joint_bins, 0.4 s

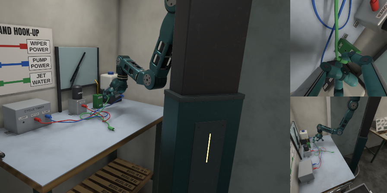R joints -20 16 94 1 -107 -18, 523 198 81, 53 43 -73, 57 46 68, 22, tips 0 30 106, 14 8 151, -11 6 149. Torso joints 726. Base. Camera -666 398 391, 91 -33 -24, -33 -94 5

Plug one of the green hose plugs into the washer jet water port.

128 128 128 128 128 128 13 128 128 128 128 128 128 128 128 128 128 128 128 128
